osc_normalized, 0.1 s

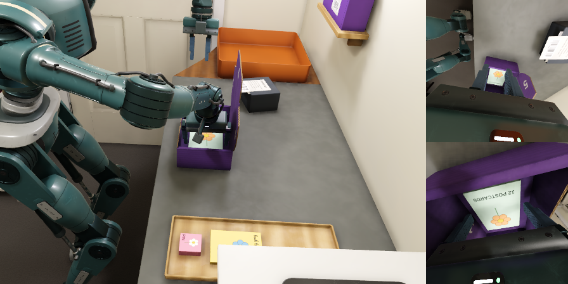R 468 -48 39, 5 33 -94, -100 7 -2, 110. L 446 200 194, -2 -25 -97, 100 -7 0, 36. Base. Camera 399 -955 738, 8 79 -61, 100 -5 7

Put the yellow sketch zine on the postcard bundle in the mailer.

[-0.010, -0.005, 0.100, 0.000, 0.000, 0.000, -1.00, 0.000, 0.000, 0.000, 0.000, 0.000, 0.000, 0.34, 0.000, 0.000, 0.000]
